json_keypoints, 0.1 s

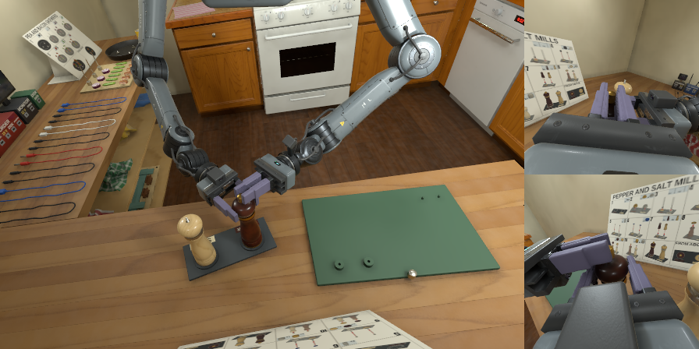R 532 110 156, 48 87 -9, 87 -49 0, 55. L 526 112 198, 85 -51 8, -52 -86 0, 17. Base. Camera 898 328 686, -64 -28 -71, -29 95 -11
{"right": {"points": [474.4, 5.3, 166.6, 499.7, 128.0, 155.9, 565.1, 91.7, 155.9]}, "left": {"points": [423.6, 173.9, 188.3, 516.7, 96.6, 197.8, 535.5, 127.9, 197.7]}, "base": [0.0, 0.0, 0.000]}

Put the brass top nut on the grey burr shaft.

{"right": {"points": [474.2, 5.3, 166.4, 504.0, 125.5, 155.6, 560.6, 94.0, 155.5]}, "left": {"points": [423.6, 174.2, 187.3, 513.3, 91.2, 196.8, 538.8, 133.7, 196.7]}}
